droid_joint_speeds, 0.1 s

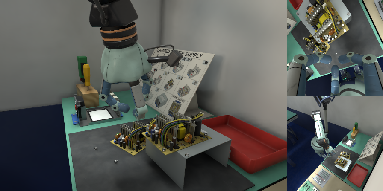R joints 37 -1 111 28 58 102, 381 -175 173, 23 18 -96, -85 -43 -29, 18, tips 0 -17 132, 15 8 132, -15 9 132. Torso joints 93. Base. Camera 247 -522 330, 39 87 -31, 91 -41 1

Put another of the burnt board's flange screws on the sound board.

[-0.42, -0.16, 0.06, -0.61, -0.01, -0.60, 0.87, 0.000, 0.000, 0.000, 0.000, 0.000, 0.000, 0.000, 0.000, 0.000, 0.000, 0.000, 0.000, 0.00]
